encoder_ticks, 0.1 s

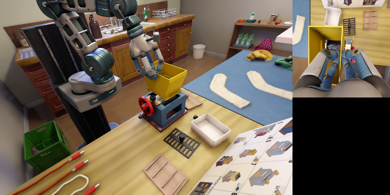R joints -18 -9 -31 134 8 56 161, 476 147 258, 35 9 -93, -72 -61 -33, 3, tips 0 -10 157, 12 0 156, 0 11 157, -11 0 157. Torso joints 578. Base. Camera 816 -230 524, -59 55 -60, 73 68 -10
1845,1949,1695,3577,2135,2683,3880,3,0,-10,157,12,0,156,0,11,157,-11,0,157,578,0,0,2048

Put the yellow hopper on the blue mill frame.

1847,1949,1692,3591,2128,2671,3884,0,-1,9,145,-12,-1,140,-3,-16,138,19,-1,136,578,0,0,2048
